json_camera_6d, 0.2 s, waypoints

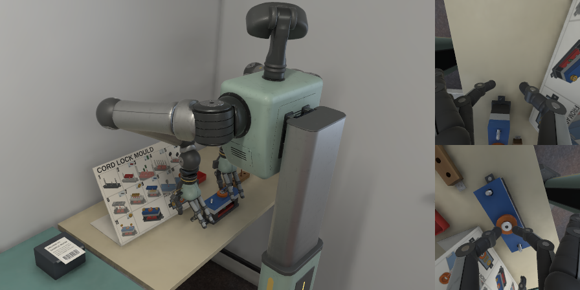R 24 171 1697, -8 90 44, 53 41 -74, 17, tips 0 -19 145, 23 102 130, 0 16 146, -23 101 130. L -116 260 1559, -8 90 44, -80 -32 51, 42, tips 0 30 145, 23 -102 129, 0 -29 147, -23 -100 131. Base. Camera 1018, 8 -90 -44
{"right": {"position": [0.024, 0.171, 1.697], "rotation": [0.846, -0.173, 0.505, 0.528, 0.408, -0.745], "gripper": 0.017, "thumb": [0.000, -0.019, 0.145], "index": [0.023, 0.102, 0.130], "middle": [0.000, 0.016, 0.146], "ring": [-0.023, 0.101, 0.130]}, "left": {"position": [-0.116, 0.260, 1.559], "rotation": [-0.596, 0.307, -0.742, -0.799, -0.318, 0.510], "gripper": 0.042, "thumb": [0.000, 0.030, 0.145], "index": [0.023, -0.102, 0.129], "middle": [0.000, -0.029, 0.147], "ring": [-0.023, -0.100, 0.131]}, "base": [0.000, 0.000, 0.000]}

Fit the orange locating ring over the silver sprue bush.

{"right": {"position": [0.023, 0.175, 1.698], "rotation": [0.845, -0.172, 0.506, 0.528, 0.409, -0.744], "gripper": 0.019, "thumb": [0.000, -0.020, 0.145], "index": [0.023, 0.103, 0.129], "middle": [0.000, 0.018, 0.147], "ring": [-0.023, 0.103, 0.129]}, "left": {"position": [-0.116, 0.260, 1.560], "rotation": [-0.596, 0.307, -0.742, -0.799, -0.318, 0.510], "gripper": 0.042, "thumb": [0.000, 0.031, 0.145], "index": [0.023, -0.102, 0.130], "middle": [0.000, -0.029, 0.147], "ring": [-0.023, -0.103, 0.128]}, "base": [0.000, 0.000, 0.000]}
